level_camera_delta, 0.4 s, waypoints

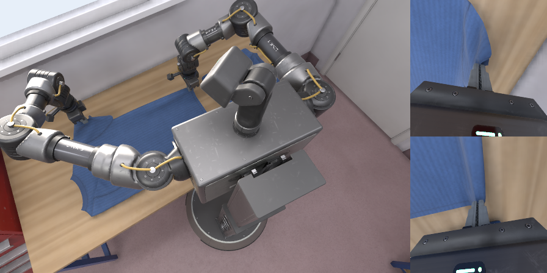R -95 959 696, -5 100 7, -52 -9 85, 3. L -557 910 493, -2 100 2, -52 -3 86, 3. Base. Camera 1021, -2 91 41, 100 2 0

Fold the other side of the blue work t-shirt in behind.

R507490488503500502499 L515480477500500500501 B500500500
